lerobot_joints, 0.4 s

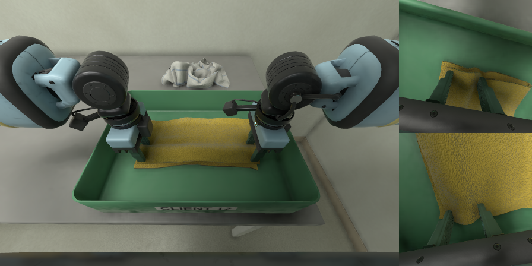R joints 132 40 -95 120 -85 87 -11, 445 -146 28, 1 1 -100, 100 0 1, 44. L joints 133 41 -95 120 95 -87 -11, 445 153 28, 0 0 -100, 100 0 0, 44. Torso joints 280. Base. Head 0 52. Camera 227 0 374, 62 0 -78, 0 -100 0
{"right_j1.pos": 132.5, "right_j2.pos": 40.1, "right_j3.pos": -94.9, "right_j4.pos": 119.7, "right_j5.pos": -85.5, "right_j6.pos": 86.5, "right_j7.pos": -10.6, "right_grip.pos": 40, "left_j1.pos": 132.6, "left_j2.pos": 41.0, "left_j3.pos": -95.1, "left_j4.pos": 119.8, "left_j5.pos": 95.0, "left_j6.pos": -86.9, "left_j7.pos": -11.4, "left_grip.pos": 40, "t1.pos": 279.7, "forward.pos": 0.0, "left.pos": 0.0, "turn_left.pos": 0.0, "pan.pos": -0.1, "tilt.pos": 51.6}

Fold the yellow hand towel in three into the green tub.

{"right_j1.pos": 132.4, "right_j2.pos": 40.0, "right_j3.pos": -95.1, "right_j4.pos": 120.1, "right_j5.pos": -85.7, "right_j6.pos": 86.5, "right_j7.pos": -10.2, "right_grip.pos": 53, "left_j1.pos": 132.4, "left_j2.pos": 41.0, "left_j3.pos": -95.2, "left_j4.pos": 120.0, "left_j5.pos": 94.8, "left_j6.pos": -86.9, "left_j7.pos": -11.2, "left_grip.pos": 53, "t1.pos": 279.5, "forward.pos": 0.0, "left.pos": 0.2, "turn_left.pos": 0.0, "pan.pos": -0.2, "tilt.pos": 51.6}
